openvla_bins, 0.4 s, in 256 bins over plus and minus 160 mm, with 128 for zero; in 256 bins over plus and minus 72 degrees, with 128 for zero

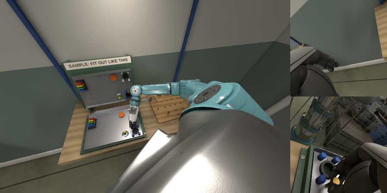R -67 176 633, -3 70 72, -28 68 -67, 6, tips 15 36 124, 24 57 125, 6 57 124. L -447 334 204, 0 69 72, 76 46 -45, 96, tips 15 12 123, 21 -106 124, 4 -106 125. Base. Head -50 46. Camera 634, 0 -69 -72

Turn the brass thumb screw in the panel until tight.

129 129 128 125 184 184 0 128 128 128 128 128 128 128 128 128 128 128 128 128 128 128 255 128 128 128 128 128 128 128 128 128 128 128 128 128 128
